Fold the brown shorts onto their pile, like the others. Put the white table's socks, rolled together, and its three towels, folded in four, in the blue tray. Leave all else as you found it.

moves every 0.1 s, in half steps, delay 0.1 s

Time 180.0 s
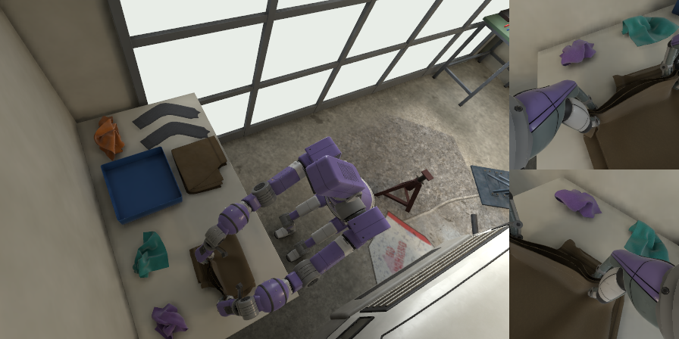C560 R497856320532595501415530457001t514540623i522556625m504557625r487555622e554800383 L518856277512591540587471540000t515457623i522442626m503446625r487448621e600811298

R495502497495498515500t501493501i499504500m500503500r500504500 L494502499488504512500t501509502i499499499m502495501r500495501
R494500495493496519500t500491500i499507500m500506500r500506500 L492500498481508515500t500510501i499493499m501490500r500492500
R493500496493496523500t500498500i500501500m500501500r500502500 L492500498477510515500t500503500i499495500r500495500
R491498496492494525500t500495500i500505500m500505500r500506500 L490500497476510517500t500505500i499491500m500491500r500492500
R490498493492494525500t500499500i500502500m500502500r500502500 L488500496476510517500t500502500i500497500m499498500r500496500
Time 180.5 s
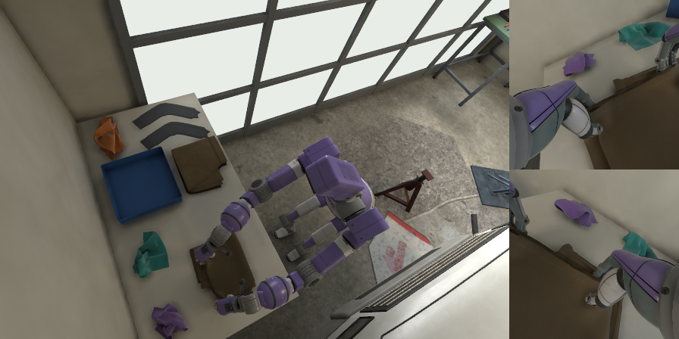C560 R494856319516599497412513454018t515530625i521563626m504563626r487563622e552809392 L516856276503597526592487538020t515470624i520436625m505434625r488437622e604819299

R488498492492494525500t500495500i500506500m500506500r500506500 L487500496473512518500t500505500i501497500m499498500r500494500
R487498491493496523500t500499500i500502500m500502500r500502500 L484500496476510517500
R480498490494498521500t500496500i500504500m500504500r500504500 L479500492480506517500t500504500i501498501m500498500r500497500
R475498488494500521500t500498500i500501500m500501500r500501500 L475500488487502518500i500498501r500498500
R473496487494500521500t500496500i500503500m500503500r500503500 L473498487489500517500t500502500i500498500m500498500r500498500
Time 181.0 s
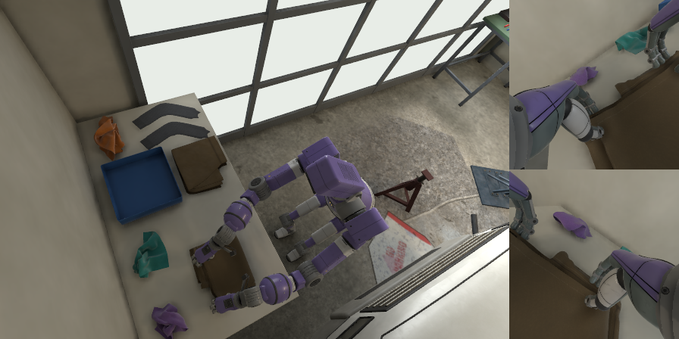C560 R489856316495599491414491450028t515525624i521569626m504569626r487569622e552815397 L510856273488599505595510531030t515476624i521431625m504430625r488430622e609826299

R477494488495500520500t500498500i500501500 L477496488489498517500t500502500i500498500r500498500
R487484496497498514500t500497500i500503500m500503500r500503500 L485486495491498513500t500503500i500498500m500498500r500498500e508504493
R495472502497498510500i500502500 L496474500494498508500i500498500m500498500r500498500e512498484
R498466504499498506500t500498500i500502500m500502500r500502500 L500466500496500504500
R498466504500498504500t500498500i500502500 L502466501496500503500t500502500i500498500m500498500r500498500
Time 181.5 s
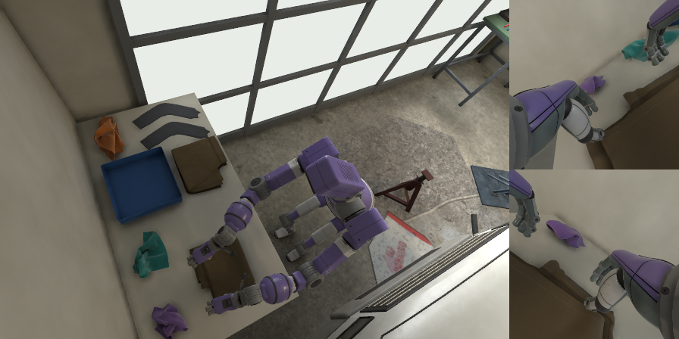C560 R485851315482597487416478450035t515522624i521572626m504572626r487573622e552816398 L506852271477597498592522531036t515479624i521428626m504427625r488427622e610826299

R499468502501498503500m500502500r500501500 L500466500i500499500m500499500r500499500
R499468502r500501500 L501466498497500501500i500499500r500499500
R500474500502498501500 L500474500
R499482502 L500482500
L500490500
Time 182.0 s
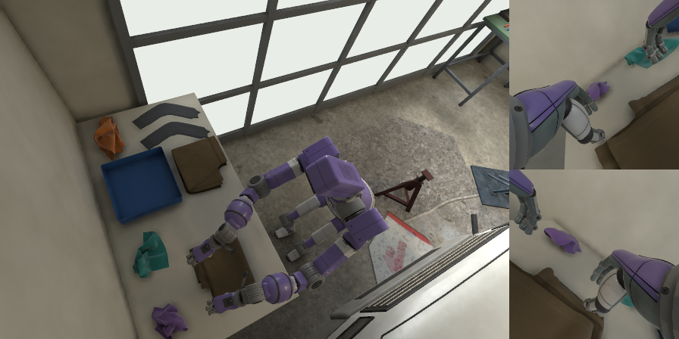C560 R485843315480597488418477448039t515520624i521574626m504574626r487574622e551814399 L506844272476597496592524530039t515480624i521426626m504426625r487425622e610825297

hold
R500500500
hold
R504498502t500499500i500501500 L502500501m500499500
R515494514e493506523 L516494512
R529490528t500499500m500501500r500501500 L535490524499500497500t500501500i500499500r500499500
R547490541502498496500 L551486536498500495500
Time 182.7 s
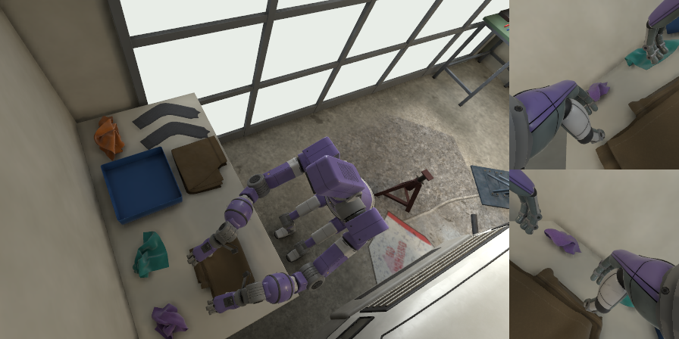C560 R486842316480597488418477448040t515520624i521574626m504574626r487574622e550814401 L507843272476597496592524530039t515480624i521426626m504425625r487425622e611825297

R558488549503496495500t500499500i500501500r500501500 L563486544499502493500t500501500i500499500m500499500r500499500
R564492556503496495500r500501500 L568490547499502493500
R566494557503496495500t501498500i500501500m500501500r500501500 L569494550501502494500t501501500i500499500m500499500r500499500
R566498555504498496500e502518559 L566496548501502494500
R567500553504500496500e504516555 L564500547500502491500
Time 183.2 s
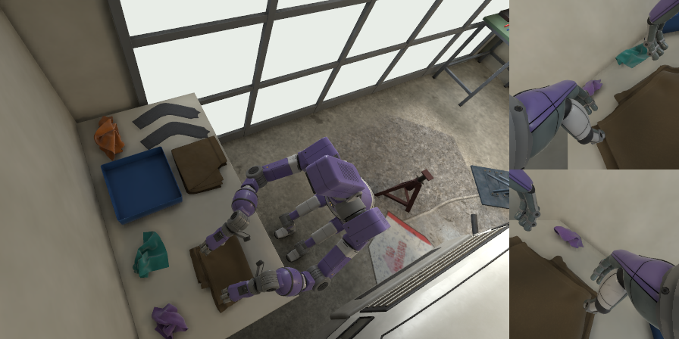C560 R500840329483598488418479446042t515518624i521576626m504575626r487576622e549821417 L523840283480598495593521529042t515481624i521425626m504424625r487424622e621834296

R568510552503504495500e509520549 L562508546502500492500t500501500
R566520551504508493500 L559520547501498494500
R566532548503510495500 L554530544503496495500
R561538544503510495500 L549538540
R544534533502508496500 L537532529502498496500
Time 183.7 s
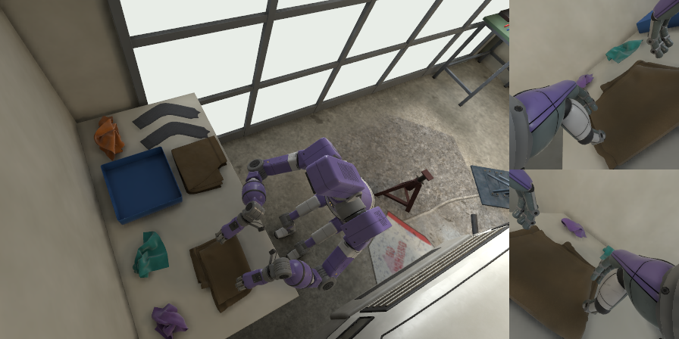C560 R519844344486599491415483450044t515517624i521576626m504576626r487576622e554829431 L540844296485599495594516531043t515482624i521424626m504424625r487424622e633843299

R530524521504506497500 L524524519
R514514512 L511512510
R505506503501502498500
hold
hold
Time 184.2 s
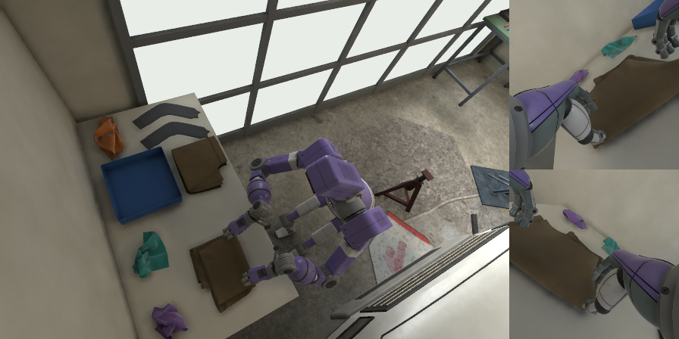C560 R525849348487599493413485453044t515517624i521576626m504576626r487576622e556831434 L545848300486599496594515531043t515483624i521424626m504424625r487424622e636846300

R500508500 L500510500501498498500
R500516500 L502518501
R500526500500502500500 L502528501498498499500
R500530500 L502532501498496499500
R502534501500504500500 L502534501
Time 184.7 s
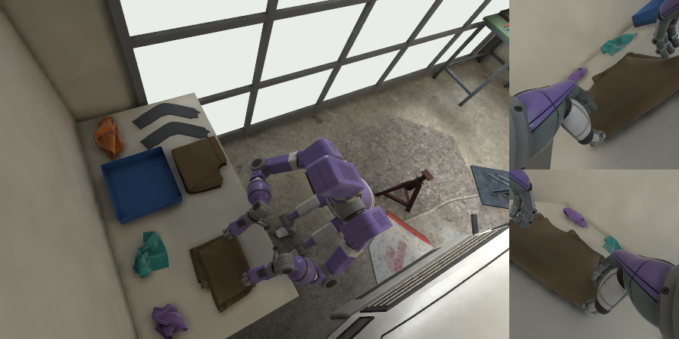C560 R525852348487599493413486454044t515517624i521576626m504576626r487576622e557832434 L545852300487599495594514532043t515483624i521424626m504424625r487424622e637847301

R502532501e506506505 L501532503
R502526501500502500500 L502526501500498500500
R499518502 L500518500
L500508500500498500500
hold
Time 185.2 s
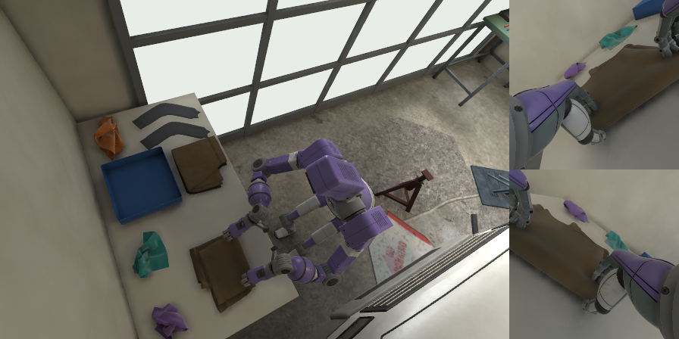C560 R525859348487599494412486456044t515517624i521576626m504576626r487576622e559834435 L545859300488599495593513534043t515483624i521424626m504424625r487424622e640849303

hold
hold
L500502500
R500504500 L500504500
R500506500 L500506500
R500508500 L498508499
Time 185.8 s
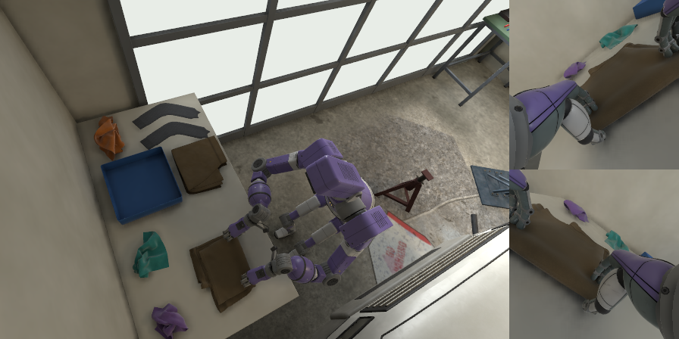C560 R525859348487599494412486456044t515517624i521576626m504576626r487576622e559834435 L545860300488599495593513535043t515483624i521424626m504424625r487424622e640849303

R499508497 L498508499
R499508497 L500508500
R498508499 L500510500
R498508499 Li500499500m500499500
R498510499
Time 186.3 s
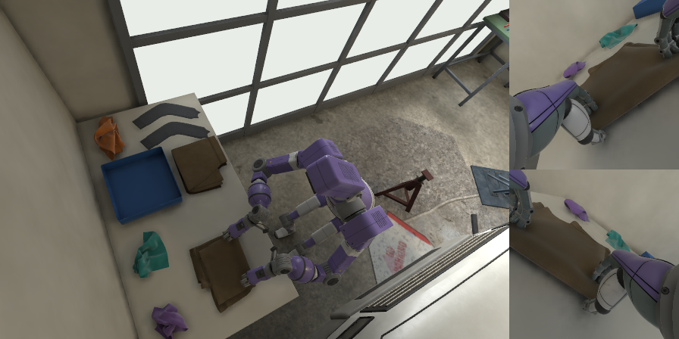C560 R525861348487599493412486456043t515517624i521576626m504576626r487576622e559835435 L545861300487599495593514535043t515482624i521424625m504424625r487424622e641849303

Ri500501499
R499508502
Rm501500499
hold
R498508499t499500500 Lm500499501
hold
Ri501500501
Rm499500501 Lt500501500
R497508501503502499500
R497508501504502496500
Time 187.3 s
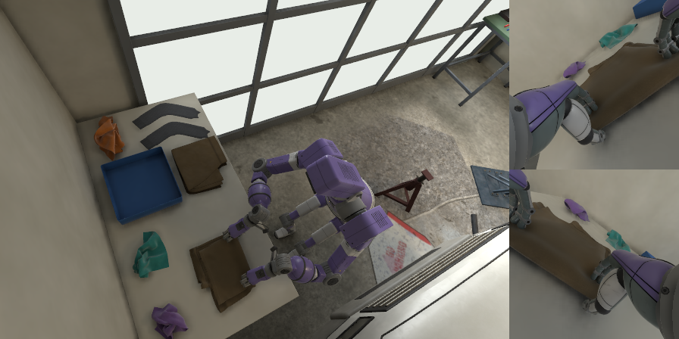C560 R525861348488599494411486456044t515518624i522577626m504576625r487576622e559835435 L545861300487599495593514535043t515482624i521424625m504424625r487424622e641849303

R496508498505502494500t500501500i500499500m500499500r500497500 L498510499501502498500t500499500i500501500m500501500r500503500
Rt500508499i499495499m500497499r500494500 L496508498t500492499i500504499m500503499r500506500
R496506498t501517497i499490498m500495498 L496508498t501484498i500509499m500505499
R496506500t502527493i499484497m500492498 L496508498t502473493i499515497m500508498
R496506500t503531489i499479495m500489498r500497500 L498506499t503468488i499520495m500511497r500503500
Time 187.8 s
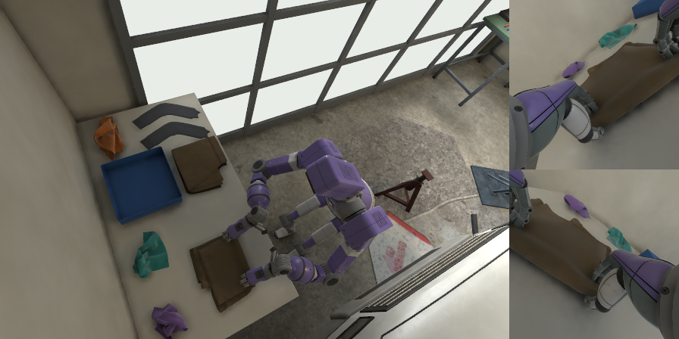C560 R524861347490599496411489456028t516529622i521572624m504572624r487571622e559835433 L545861300488599495593513534030t515473623i521428625m504428624r487429622e640849303

Rt502522491m500490498r500496500 L496506498t503475490i499518495m500510498r500505500
R496508498t501513495i500485496m501492499r500494500 L496508498t501488496i500513497m500507499r500506500
R496508498t500507498i500487497r500495500 L496508498t500495499i500511498r500505500
Rt500505499i500489498r500496500 L496508498t500496500i500509498m500504500r500505500
R496508500t499504499i500491498m500495499r500496500 L495508497t499499501i500507499r500504500
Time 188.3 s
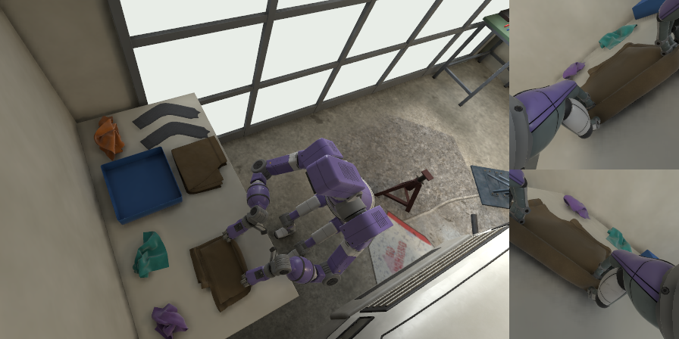C560 R524861347490599496411489456008t517542620i521564624m505565624r487563622e559834433 L544860300487599495593514534005t517458620i521437624m504437623r487437622e640849303

R496508500t499505499i500490498 Lr500504500
R496508498i500491498r500498500 L496508498t500498500
R496508498t500513495i499488496m500494498 L495508497t500491497i500508497m501504499r500502500
R494508499t501518493i499485495m500492498r500498500 Lt501488496i500510497m501505499
Rt502522490i499483493m500491497 L495508497t502481492i499513495m500506498r500502500
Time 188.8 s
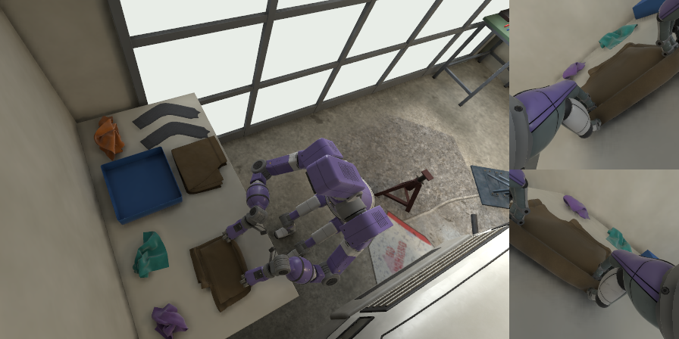C560 R523861346490599496411489456007t517541621i520562625m504563624r487560622e558834432 L543860299488599495593513534006t516460621i521439624m504439624r487440622e639848303

R494508499t502523489i500482493m500491497 Lt502477489i499517494m500508498
Ri500481493m500491497r500498500 L495508497t502477488i499518493m500508497
R494508499t502523489i500480493m500490497 Lt503477488m500508497r500502499
R494508499t502524488 L495508497t503476488i500519493m500509497r500503499
R494508499i499479492m501490496r500498500
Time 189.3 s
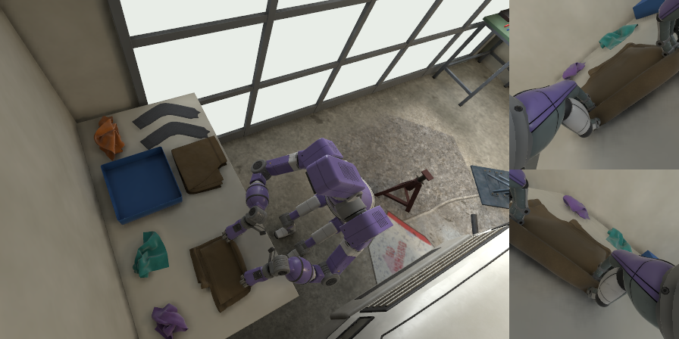C560 R522861346490599496411489456005t518542621i521562625m503561625r487558622e558834432 L542860299488599495593513534003t516458621i520440624m504441624r487442622e638848303

Rt502525488m501489496 L495508497
R494508499 L494508499t503474487i498519492m501509496r500503500
Rt502526487r500499500
Ri499478491r500498499 Lm501509496
Rm501489495 Li499520492
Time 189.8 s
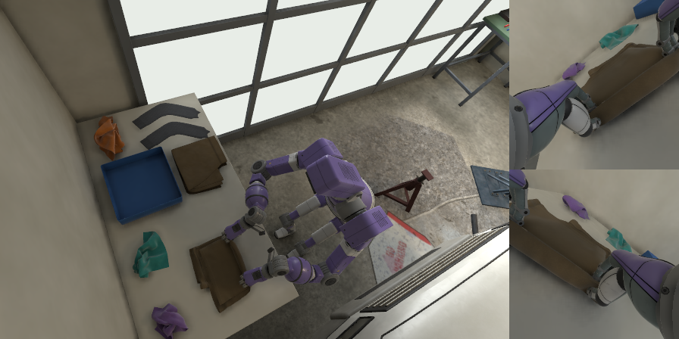C560 R521860346490599496411489456004t518542621i521561625m504560625r487555621e558834431 L541860299487599495593513534002t517458621i521440625m504442624r487444622e637848303

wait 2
Lm500510496
hold
Lt503473486
Lr501502499
R498504499 L498502499
R496494498501500498500 L495492497i499521491
R493482496 L493480496501498498500
R490466497t502527486 L492466494502498496500
R490456497 L492458494
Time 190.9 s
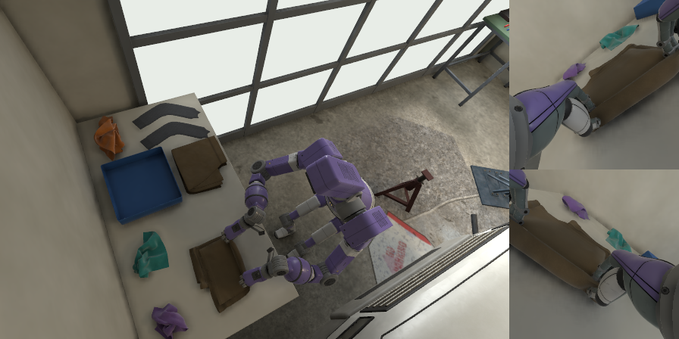C560 R521859345491600496411490456003t518542622i521560625m504559625r487555621e557833431 L541858299488599495593513534002t516458621i519440625m504442624r488444622e636847303

R491452496501498498500 L490452493501500498500
R491454496 L491452496501500498500
R491456496501500498500 L491454496502500496500
R491454496 L491456496
R491454496m500489496 L489454495501500498500
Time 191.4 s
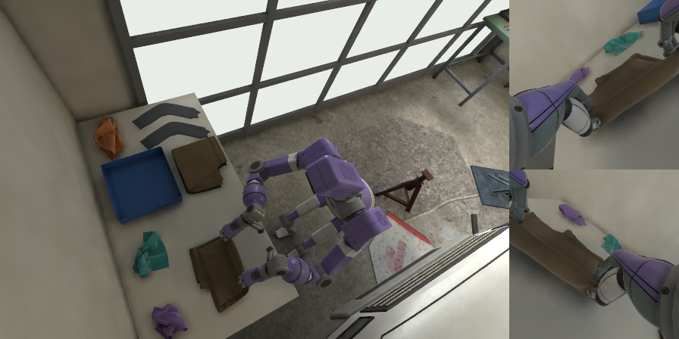C560 R518847344492600496411491456003t518542622i521560625m504559625r487555621e554829427 L538847297491600497593510535002t516458621i519440625m504442624r488444622e628842300

R493458496 L491458496501500498500
R495468497501500498500i498478491r500499500 L495468497
R496480498e491484496 L496480498501498498500
R498492499r500499500
Rt502527486
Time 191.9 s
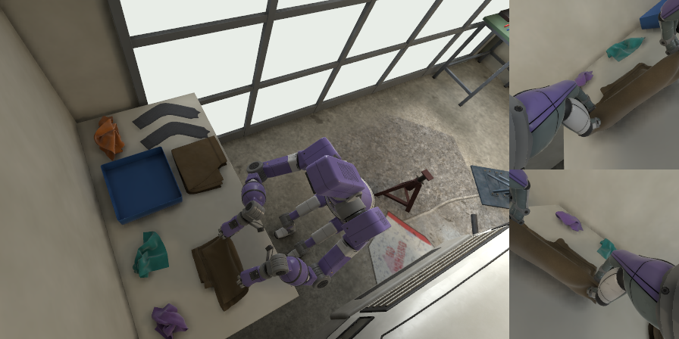C560 R517838343493600497411492456002t518542622i516560625m504558625r487554621e551824424 L537838297492600497593508535002t516458621i519440625m504442624r488444622e622837299

hold
Rr500499500
Ri504478491m501490495 L501498498
R497488501499500502500 L500488500
R493474501 L497472501499500502500
R487456503496498503500 L494456504498500504500
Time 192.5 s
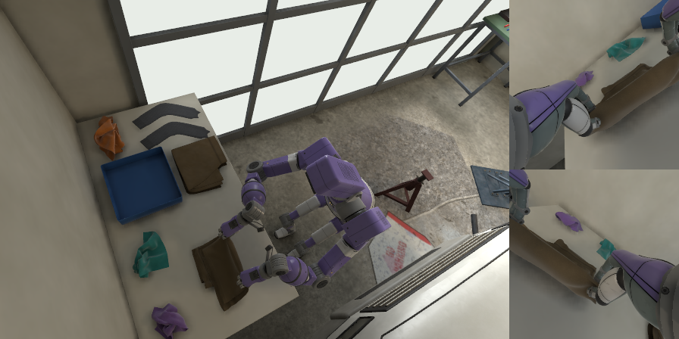C560 R516837343492600497411492456002t518542622i516560625m504558625r487553621e550823424 L536837296493600498593508536002t516458622i519440625m504442624r488444622e621837299

R487442505496498504500 L493444505497498505500
R488434507496498507500 L492436507497498505500
R491434509497498505500 L494434508497498505500r500502500
R493434510497498505500 L494436508497498505500
R493434510497498505500 L496436509496498507500
